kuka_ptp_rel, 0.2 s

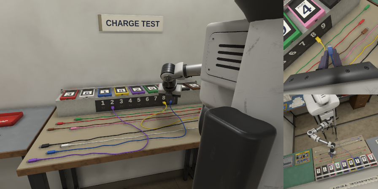R joints 74 103 -95 120 -117 79 92, 746 -189 85, 43 -38 -82, -65 -76 1, 15. Torso joints 594. Base. Camera 54 271 410, 87 -36 -33, -38 -92 0

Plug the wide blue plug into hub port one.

PTP_REL {A1 -5.84, A2 -0.89, A3 -0.25, A4 -1.55, A5 -0.91, A6 -2.16, A7 -3.47}
GRIP(0.0)
